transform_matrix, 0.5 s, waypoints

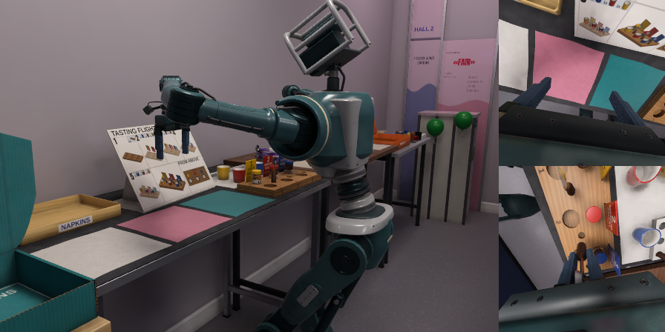R 324 -320 1015, -1 1 -100, 100 -8 -1, 19. L 451 268 1044, 0 0 -100, 0 -100 0, 110. Base. Camera -446 1303 1263, 50 -84 -19, -86 -51 0
right matrix: 0.077 0.997 -0.006 0.324 0.997 -0.077 0.007 -0.320 0.007 -0.006 -1.000 1.015; gripper: 0.019
left matrix: 1.000 0.000 0.000 0.451 0.000 -1.000 0.000 0.268 0.000 0.000 -1.000 1.044; gripper: 0.110
base: 0.000 0.000 0.000

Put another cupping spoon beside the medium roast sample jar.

right matrix: 0.078 0.997 -0.008 0.321 0.997 -0.077 0.009 -0.319 0.009 -0.008 -1.000 0.948; gripper: 0.014
left matrix: 1.000 0.000 0.000 0.452 0.000 -1.000 0.000 0.268 0.000 0.000 -1.000 1.044
